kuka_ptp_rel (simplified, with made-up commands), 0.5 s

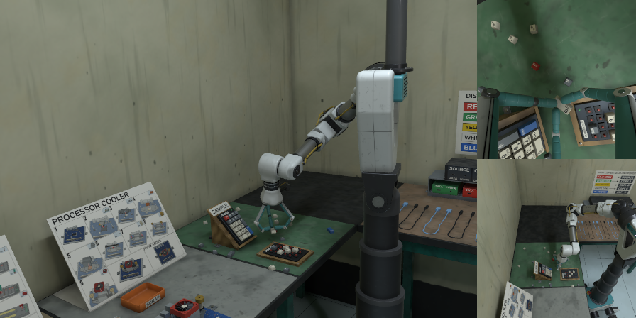R joints 53 48 -97 121 42 -85 -42, 425 -205 34, 10 -19 -98, -54 81 -22, 10, tips 0 -5 167, 14 7 167, -12 6 167. Torso joints 505. Base. Camera -156 1266 724, 42 -88 -24, -91 -42 -6

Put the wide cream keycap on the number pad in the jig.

PTP_REL {A1 -3.66, A2 -4.63, A3 1.58, A4 2.47, A5 0.19, A6 -8.22, A7 17.78}
GRIP(7.6)
